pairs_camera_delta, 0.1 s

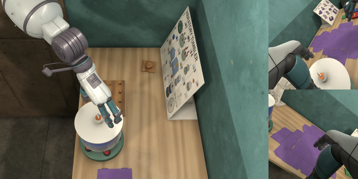R -232 411 788, -4 56 83, 100 -4 7, 119, tips 21 -14 152, 30 130 154, 6 130 154. L -121 70 953, 0 57 82, -74 -55 39, 119, tips 22 12 152, 33 -126 155, 9 -130 154. Base. Camera 1098, 3 -55 -83

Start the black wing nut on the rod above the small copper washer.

R: position x=+0 y=+0 z=+0 thumb thumb_x=+0 thumb_y=+0 thumb_z=+0 index index_x=+0 index_y=+0 index_z=+0 middle middle_x=+0 middle_y=+0 middle_z=+0 | L: position x=-1 y=-12 z=-4 rotation rx=+0.1 ry=-1.7 rz=-2.5 grip=-17 thumb thumb_x=+0 thumb_y=-12 thumb_z=+1 index index_x=+0 index_y=+7 index_z=+0 middle middle_x=+0 middle_y=+10 middle_z=+0 | base forward=+0 left=+0 turn_left=+0.0
